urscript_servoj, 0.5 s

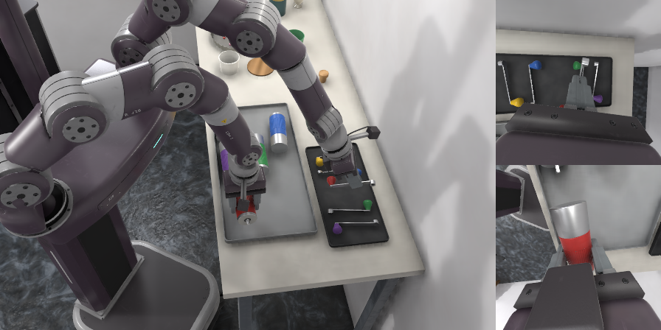R joints -50 52 24 83 1 21 -77, 328 133 85, -1 1 -100, 81 58 0, 47. L joints 13 34 62 55 -36 1 -132, 556 305 107, 45 12 -88, 39 -92 8, 1. Torso joints 822. Base. Camera 627 -461 1092, -27 56 -79, 90 44 0
servoj([-0.8722, 0.9031, 0.4198, 1.4490, 0.0246, 0.3678, -1.3436]) # right
rq_move(127) # right
servoj([0.2233, 0.5907, 1.0839, 0.9629, -0.6357, 0.0211, -2.3120]) # left
rq_move(251) # left
set_torso([0.822])
set_base([0.000, 0.000, 0.0000])

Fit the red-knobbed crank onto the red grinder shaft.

servoj([-0.8275, 0.7790, 0.3825, 1.5010, 0.0494, 0.4970, -1.6460]) # right
rq_move(154) # right
servoj([0.2809, 0.4939, 1.1408, 1.1317, -0.9607, -0.5283, -2.3567]) # left
rq_move(254) # left
set_base([0.000, 0.000, -0.0001])
